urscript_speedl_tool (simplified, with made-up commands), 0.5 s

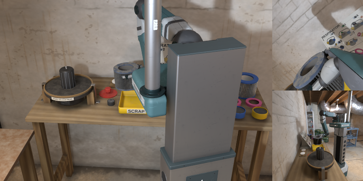R -51 764 1559, -88 17 44, 45 0 89, 96, tips 15 -17 119, 21 119 115, 4 119 116. Camera 968, -1 49 87, 100 2 0

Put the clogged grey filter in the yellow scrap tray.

speedl(in_tool([-0.118, 0.033, -0.081, -0.19, -0.01, 0.03]), a=5)
rq_move(0)
set_thumb([0.000, 0.000, 0.000])
set_index([0.000, 0.000, 0.000])
set_middle([0.000, 0.000, 0.000])
